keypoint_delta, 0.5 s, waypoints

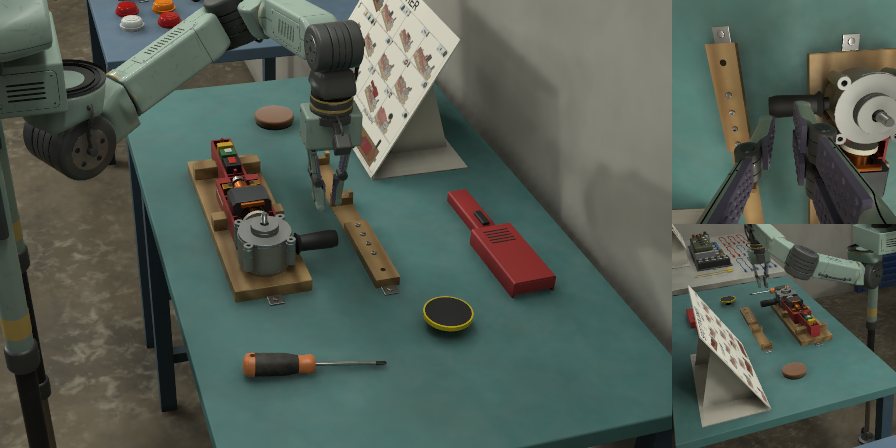R 12 833 1348, -1 100 0, -97 -1 -23, 16. Base. Camera 974, 2 55 83, 100 -3 0

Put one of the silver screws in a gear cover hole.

R576561517503500502504500498
